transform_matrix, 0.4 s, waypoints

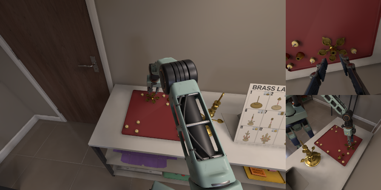R 666 357 86, 32 10 -94, -33 94 -1, 42. Camera -4 167 728, 66 27 -70, 38 -93 0
matrix: -0.887 -0.330 0.322 0.666 -0.313 0.944 0.104 0.357 -0.338 -0.009 -0.941 0.086; gripper: 0.042

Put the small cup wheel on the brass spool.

matrix: -0.884 -0.335 0.325 0.667 -0.314 0.942 0.116 0.360 -0.345 0.000 -0.939 0.041; gripper: 0.043
